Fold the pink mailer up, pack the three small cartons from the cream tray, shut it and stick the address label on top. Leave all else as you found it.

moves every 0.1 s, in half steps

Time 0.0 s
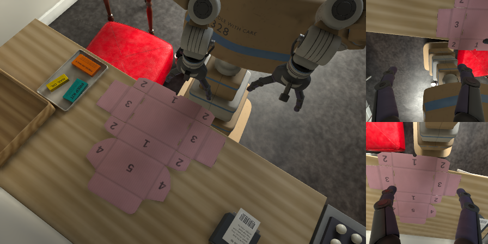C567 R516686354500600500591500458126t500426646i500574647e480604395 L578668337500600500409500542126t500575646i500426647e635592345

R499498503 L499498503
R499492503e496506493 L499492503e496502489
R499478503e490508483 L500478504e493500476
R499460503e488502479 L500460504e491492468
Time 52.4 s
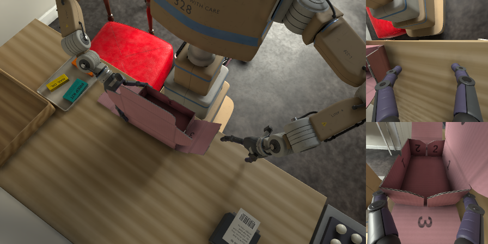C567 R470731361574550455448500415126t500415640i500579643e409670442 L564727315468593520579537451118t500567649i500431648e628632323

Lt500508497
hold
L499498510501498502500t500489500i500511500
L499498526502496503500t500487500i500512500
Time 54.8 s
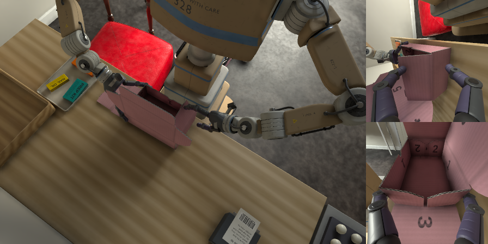C567 R470731361574550455448500415126t500415640i500580643e409670442 L524718342433563540554578468084t500548646i500447646e620644320

Li500501500
Rt500504502i500495502 L492502507496500498500t500497500i500505501
Rt500499500i500500501 L478508517493498492500i500506501
Rt500498499i500502499 L471514521492498486500
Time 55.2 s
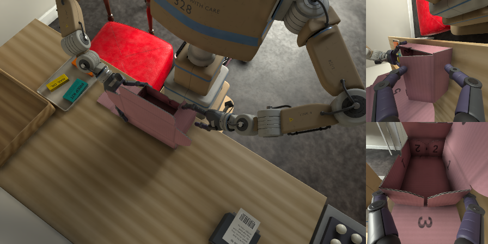C567 R470731361574550455448500415126t500414639i500582642e409670442 L521719344435566538556575466078t500546646i500451647e617645319

Rt500497497i500502498 L477516516489500481500i500505500
Rt500498498 L485514511487500477500i500505500
L491514508484500472500t500504500e436474484
L492516507482500469500i500505500e420472485
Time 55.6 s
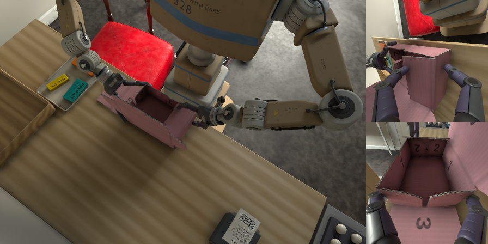C567 R470731361574550455448500415126t500410636i500585639e409670442 L519723345447579532568562460077t500547646i500453647e607643317

Rt500503502i500497502 L494518506478500466500i500505500e411468489
Rt500507504i500491505 L496516505479500468500i500505500
Rt500511506i500484507 L499516503481500467500t500499500i500502500
L499514503482500469500t500493500i500508500
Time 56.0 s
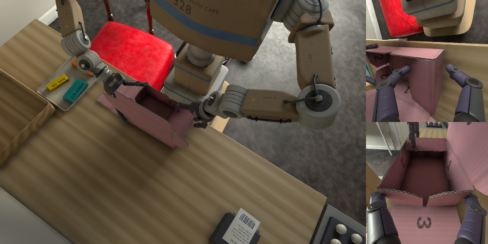C567 R470731361574550455448500415126t500414638i500581642e409670443 L518727345466592520579539453075t500549646i500457646e590637315

Rt500507504i500488505 L500514504482500469500
Rt500503502i500497502 L500514504481500471500t500493500i500508500
Rt500502501i500499501 L501512502483500475500t500494499i500508499
Rt500501501i500501500 L503512501488500479500t500493499i500508499
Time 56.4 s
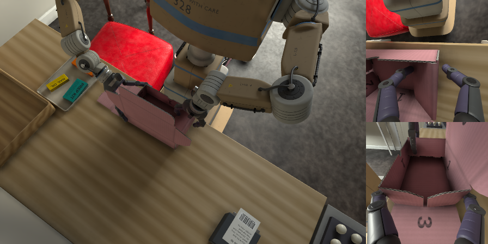C567 R470731361574550455448500415126t500414639i500581642e409670443 L518730345484598509585518450058t500540646i500465646e573633318

Rt500501500i500501499 L504512500490500483500t500493499i500508500
Rt500501500 L504510500492500486500t500494500i500508500
Rt500501500i500499500 L504508500494500490500t500494500i500507500
Rt500500501i500499501 L505506501495500491500t500495500i500507500
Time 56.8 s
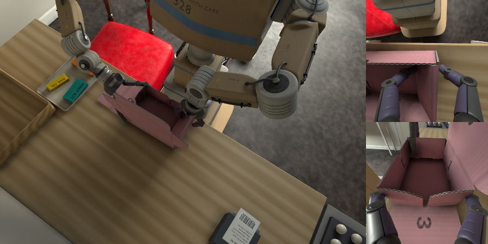C567 R470731361574550455448500415126t500412637i500584640e409670442 L519732345493600504586508449043t500532646i500472645e565633321

Rt500503502i500495503 L505504501493500492500t500495500i500507500
Rt500506503i500490505 L504504500493500492500t500495499i500507499
Rt500505503i500492504 L506502499496500493500t500495499i500506499
Rt500503501i500495502 L506502499497500495500t500495499i500506499
